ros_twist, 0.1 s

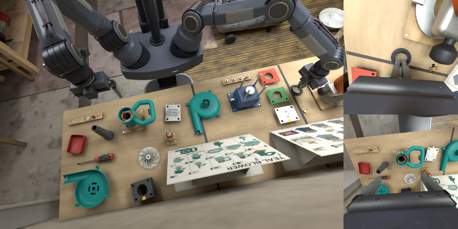R 380 -223 337, 1 -1 -100, 0 100 -1, 110. L 387 676 43, 0 0 -100, 99 17 0, 6. Base. Camera 713 30 888, -36 -3 -93, 18 98 -10

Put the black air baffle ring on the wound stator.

right_twist: {linear: {x: 0.000, y: 0.000, z: 0.000}, angular: {x: 0.00, y: 0.00, z: 0.00}}
right_gripper: {position: 0.110}
left_twist: {linear: {x: 0.009, y: 0.016, z: 0.001}, angular: {x: 0.00, y: 0.00, z: 0.00}}
left_gripper: {position: 0.008}
cmd_vel: {linear: {x: 0.000, y: 0.000}, angular: {z: 0.00}}
